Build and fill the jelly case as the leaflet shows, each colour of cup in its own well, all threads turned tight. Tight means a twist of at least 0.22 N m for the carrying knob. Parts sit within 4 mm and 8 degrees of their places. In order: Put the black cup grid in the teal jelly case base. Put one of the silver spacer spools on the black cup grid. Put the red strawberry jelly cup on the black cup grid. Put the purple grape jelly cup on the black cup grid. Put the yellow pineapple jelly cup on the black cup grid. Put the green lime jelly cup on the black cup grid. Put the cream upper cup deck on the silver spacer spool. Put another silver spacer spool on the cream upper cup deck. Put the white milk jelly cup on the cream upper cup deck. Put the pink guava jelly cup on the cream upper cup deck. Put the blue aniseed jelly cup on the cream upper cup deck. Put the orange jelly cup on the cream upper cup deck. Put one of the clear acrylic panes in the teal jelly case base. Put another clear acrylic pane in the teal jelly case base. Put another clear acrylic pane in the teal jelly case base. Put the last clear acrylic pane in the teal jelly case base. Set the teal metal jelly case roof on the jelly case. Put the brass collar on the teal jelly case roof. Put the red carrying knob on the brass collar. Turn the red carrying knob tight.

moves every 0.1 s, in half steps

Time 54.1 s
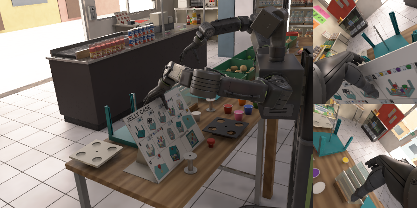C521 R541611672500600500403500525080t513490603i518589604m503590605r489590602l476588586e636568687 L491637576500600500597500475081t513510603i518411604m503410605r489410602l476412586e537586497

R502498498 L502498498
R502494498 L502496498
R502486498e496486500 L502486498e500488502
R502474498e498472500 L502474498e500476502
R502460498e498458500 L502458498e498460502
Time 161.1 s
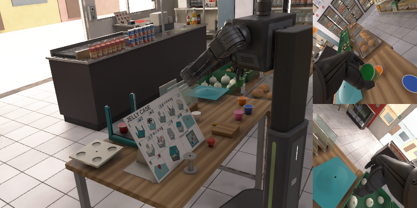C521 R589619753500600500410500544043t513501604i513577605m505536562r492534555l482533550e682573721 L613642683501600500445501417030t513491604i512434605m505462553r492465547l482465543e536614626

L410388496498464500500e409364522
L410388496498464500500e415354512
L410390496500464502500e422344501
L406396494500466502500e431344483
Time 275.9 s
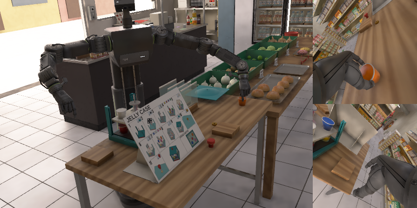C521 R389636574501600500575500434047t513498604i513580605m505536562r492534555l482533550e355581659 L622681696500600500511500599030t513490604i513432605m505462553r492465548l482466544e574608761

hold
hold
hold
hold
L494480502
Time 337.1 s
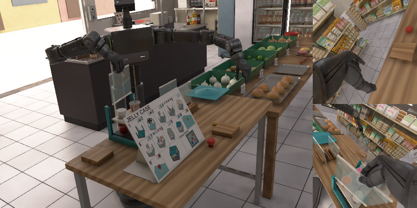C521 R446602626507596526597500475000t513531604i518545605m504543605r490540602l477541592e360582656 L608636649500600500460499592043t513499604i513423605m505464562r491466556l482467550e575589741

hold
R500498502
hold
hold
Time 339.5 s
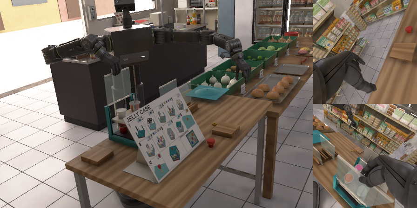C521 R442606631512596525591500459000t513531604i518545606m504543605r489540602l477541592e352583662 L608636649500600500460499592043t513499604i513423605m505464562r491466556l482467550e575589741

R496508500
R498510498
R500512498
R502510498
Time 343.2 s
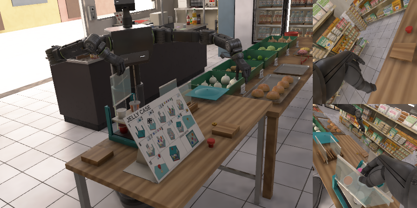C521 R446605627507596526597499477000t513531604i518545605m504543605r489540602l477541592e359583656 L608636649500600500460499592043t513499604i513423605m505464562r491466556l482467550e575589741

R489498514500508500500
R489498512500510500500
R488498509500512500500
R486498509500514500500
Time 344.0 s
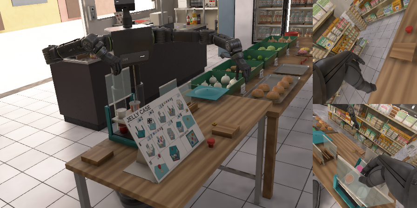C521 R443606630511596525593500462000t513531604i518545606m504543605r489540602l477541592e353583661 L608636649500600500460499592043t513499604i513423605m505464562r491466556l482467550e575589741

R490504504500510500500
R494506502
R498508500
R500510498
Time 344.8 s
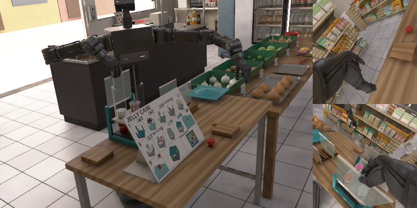C521 R442609630512596525591500459000t513531604i518545606m504543605r489540602l477541592e352584662 L608636649500600500460499592043t513499604i513423605m505464562r491466556l482467550e575589741

hold
Rt499508497r501498499
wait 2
R498512502
R498526502
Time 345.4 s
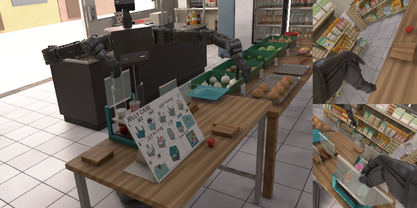C521 R442610630512596525591500459000t513531604i518545606m504543605r490540602l477541592e352584663 L608636649500600500460499592043t513499604i513423605m505464562r491466556l482467550e575589741

R496542502
R496554502
R496564500
R496574502
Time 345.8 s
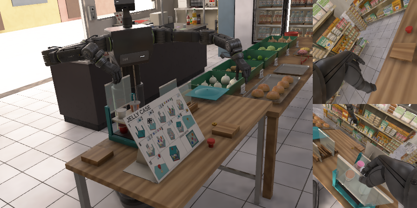C521 R441618630512596525591500459000t513531604i518545606m504543605r490540602l477541592e351586664 L608636649500600500460499592043t513499604i513423605m505464562r491466556l482467550e575589741

R498580502
R498582504
R500582504
R500580502
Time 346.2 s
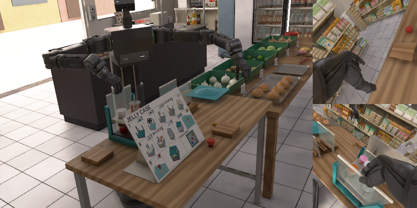C521 R441633630512596525591500459000t513531604i518545605m504543605r490540602l477541592e350590664 L608636649500600500460499592043t513499604i513423605m505464562r491466556l482467550e575589741

R500572502
R498560502e504510496
R498542502
R498526502
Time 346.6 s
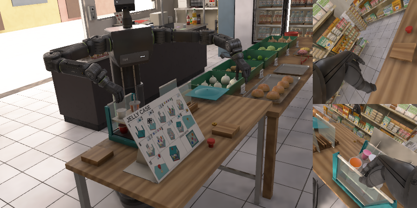C521 R441644630512596525591500459000t513531604i518545605m504543605r490539602l477541592e351592664 L608636649500600501460499592043t513499604i513423605m505464562r491466556l482467550e575589741

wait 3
R500498502t499507498i499495498m500500501r500499500
Rt500502499i500498499m500500501r500499500
R500496502t500499500i500501500m500501500r500501500l500501500
R500494502t500499500m500501499l500502500
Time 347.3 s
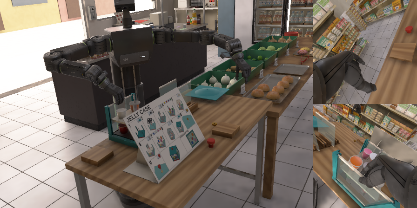C521 R441646630511596525591500459002t513530604i518545605m504543606r490540602l477541592e351593664 L608636649500600500460499592043t513499604i513423605m505464562r491466556l482467550e575589741

R500484502t500498500i500502500m500502499r500503500l500503500
R498472502t500498500i500503500m500503500r500503500l500503500
R498452502t500495500i500507500m500508500r500508500l500506500
R498432502t500494500i500509500m500510500r500514501l500512500
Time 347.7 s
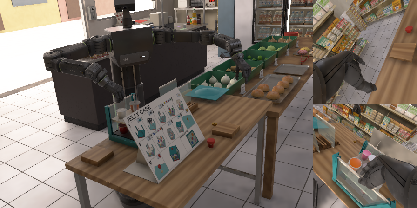C521 R441641630512596525591500459008t513527604i518549605m504547605r490544602l477545592e351592664 L608636649500600500460499592043t513499604i513423605m505464562r491466556l482467550e575589741

R500412502t500496500r500511500l500510500
R500400502r500507500
R500404502i500501500m500502501l500504500
R498418502
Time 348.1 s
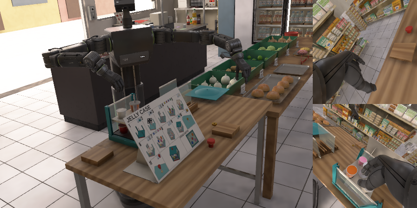C521 R441626630512596524591500459020t513523604i518556605m504555605r490555602l476556592e350588664 L608636649500600500460499592043t513499604i513423605m505464562r491466556l482467550e575589741

R498448502t499500500
hold
R500492502
hold
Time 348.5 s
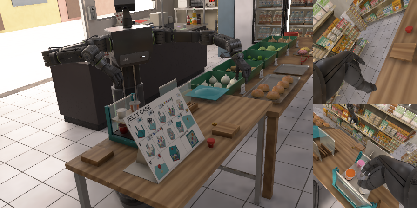C521 R441619630511596525591500459020t512523604i518556605m504556606r490556602l476557592e350587664 L608636649500600500460499592043t513499604i513423605m505464562r491466556l482467550e575589741

hold
hold
B500498502
B499492508
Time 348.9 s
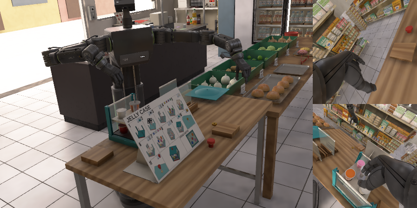C521 R442619630511596525591500459020t512523604i518556605m504556606r490556602l476557592e350587663 L608636649500600500460499591043t513499604i513423605m505464562r491466556l482467550e575589741

B499483517
R494500502500500500500 B499474526
B498466535
B498458543
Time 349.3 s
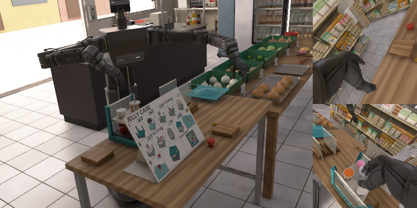C521 R441619625509596526595500468020t512523604i518556605m504556606r490556602l476557592e348587653 L605636659500600500452499588043t513499604i513423605m505464562r491466556l482467550e566589747

B498451549
B498445555
B498441560
R496500498 B499437565
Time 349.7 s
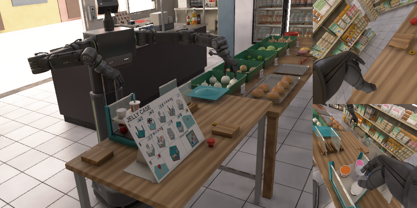C521 R441619617504596527599500484020t512523604i518556605m504556606r490556602l476557592e345587629 L597636678500600500437500578043t513499604i513423605m505464562r491466556l482467550e545589758

B499434567
B499433568
B499433569
B499433568
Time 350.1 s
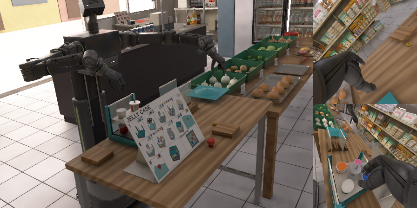C521 R444619606499596527600500505020t512523604i518556605m504556606r490556602l476557592e347587599 L583636699500600500423500563043t513499604i513423605m505464562r491466556l482467550e516589765

B499435566
B499439562
B498444557
B498449551
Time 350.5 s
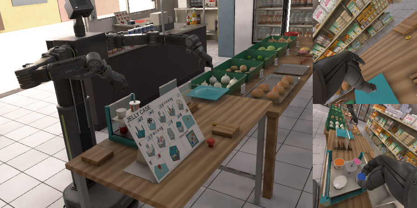C521 R447619597494596527597500523020t512523604i518556605m504556606r490556602l476557592e354587571 L568636713500600500412499548043t513499604i513423605m505464562r491466556l482467550e488589767

B498456545
B499463538
B499471530
B499479521
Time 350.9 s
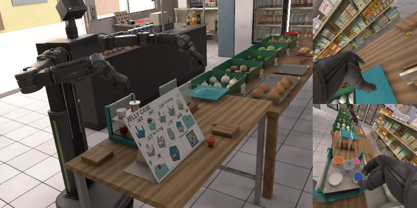C521 R450619592491596526594500533020t512523604i518556605m504556606r490556602l476557592e361587555 L558636721500600500408500539043t513499604i513423605m505464562r491466556l482467550e471589766

B499488512
hold
hold
hold
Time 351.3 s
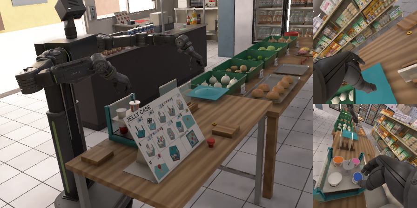C521 R451619592491596526594500535020t512523604i518556605m504556606r490556602l476557592e362587553 L556636722500600500407499537043t513499604i513423605m505464562r491466556l482467550e468589765

hold
hold
hold
hold
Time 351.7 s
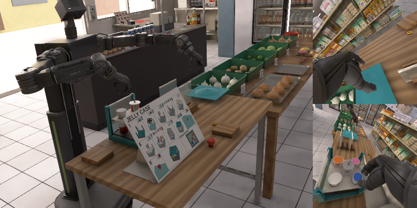C521 R451619592491596526594500535020t512523604i518556605m504556606r490556602l476557592e362587553 L556636722500600500407499537043t513499604i513423605m505464562r491466556l482467550e468589765

hold
hold
Lt500501500i500499500m500500502
Lt500504500i502495500m499498514r500501508l500500502
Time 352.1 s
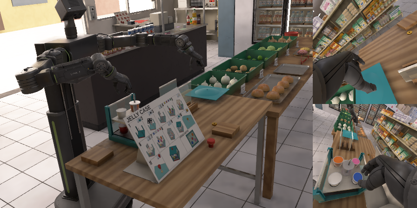C521 R451619592491596526594500535020t512523604i518556605m504556606r490556602l476557592e362587553 L556636722499600500407499537044t512499604i513422605m505464564r491467556l482467550e468589765

Lt500508500i504491500m498482534r499497526l501502516
Lt500510499i505490499m498462539r498471544l499486537
Lm499454527r499448537l495456536
Lm500468510r499453518l492446518
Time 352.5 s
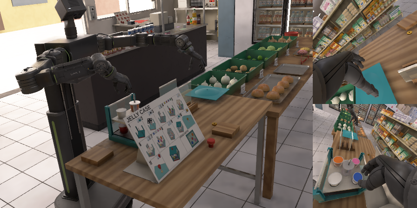C521 R451619592491596526594500535020t512523604i518556605m504556606r490556602l476557592e362587553 L556636722499600500407499537079t512509604i518412604m503423606r490431604l479441592e468589765

Lm500480500l496461500
Lr499487498
Lm500495499l501494497
R498498498 L496498500t500495501i500502501m500501500r500500499l500502501
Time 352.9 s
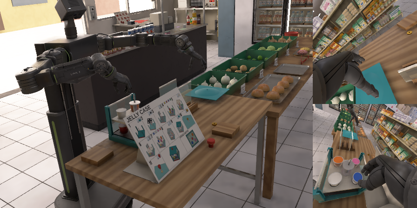C521 R451619592491596526594500535020t512523604i518556605m504556606r490556602l476557592e362587553 L556636722499600500407499537081t512510603i518411604m503411605r489411602l477414587e468589765

R501498478496504500500 L485500485502506498500t500489501i500507501m500508500r500509500l500507503
R506498452494508498500 L470504465506514496500t500485501i500512501m500512500r500512500l500509504
R510500420490512498500 L451508442510524494500t500488500i500512500m500511500r500512500l500508503
R513500396486514497500 L437510425514532493500t500489500i500510500m500512500r500512500l500509502
